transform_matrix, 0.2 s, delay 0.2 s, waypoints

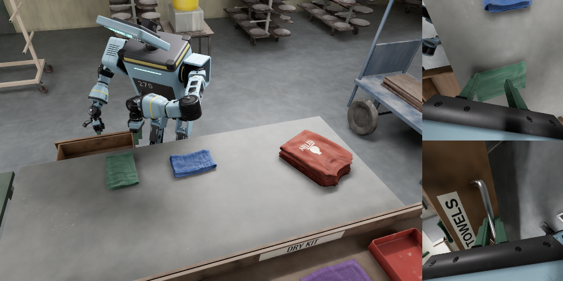R 261 -369 693, 61 54 -58, -44 -37 -82, 12. L 405 70 967, 20 6 -98, 94 28 21, 54. Base. Camera 1358 849 2004, -70 -27 -66, -37 93 3
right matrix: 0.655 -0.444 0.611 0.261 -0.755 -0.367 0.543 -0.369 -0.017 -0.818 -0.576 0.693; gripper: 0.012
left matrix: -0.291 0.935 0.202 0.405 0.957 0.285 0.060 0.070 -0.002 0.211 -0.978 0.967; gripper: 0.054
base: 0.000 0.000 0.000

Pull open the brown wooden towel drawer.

right matrix: 0.654 -0.444 0.613 0.239 -0.757 -0.377 0.534 -0.389 -0.006 -0.813 -0.582 0.694; gripper: 0.006
left matrix: -0.288 0.936 0.202 0.405 0.958 0.282 0.061 0.069 0.000 0.211 -0.977 0.968
